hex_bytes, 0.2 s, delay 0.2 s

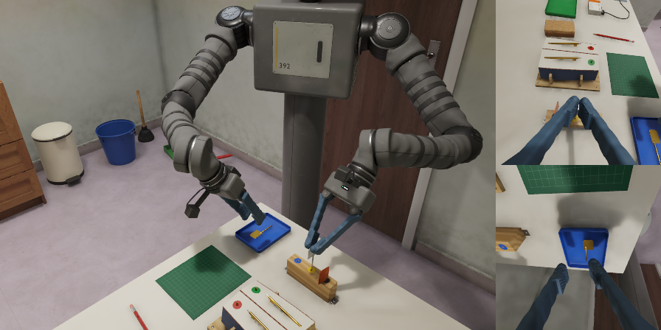R -3 622 762, 48 85 22, -71 23 67, 34. L 128 590 614, -56 70 -45, -62 0 78, 0. Camera 708, -1 53 85, 100 2 0

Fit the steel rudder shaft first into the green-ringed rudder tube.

8267D675A7ED8D5688B9C91F81C7FD7D47F5825FFF
